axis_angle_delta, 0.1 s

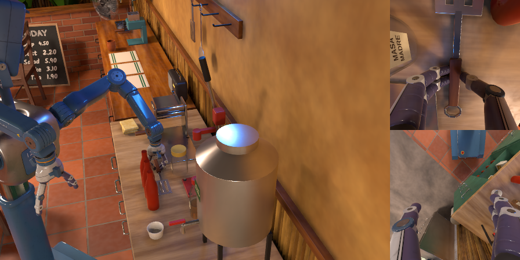R 546 -226 423, 0 0 -100, 0 100 0, 126, tips 0 -75 146, 12 74 147, -12 74 147. L 422 486 16, -1 0 -100, -71 -71 1, 16, tips 0 17 145, 12 -16 146, -12 -16 146. Camera 1447 -841 1287, -43 73 -53, 87 50 -3

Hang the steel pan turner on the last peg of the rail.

right position: 0.1 0.1 0.0; rotation: -0.59 -0.81 0.03 0.1
left position: -0.1 -0.1 -0.2; rotation: -0.40 0.80 0.45 0.5; gripper: 0.1; thumb: 0.0 -2.6 -1.4; index: 0.0 2.0 -0.8; middle: 0.0 2.0 -0.8
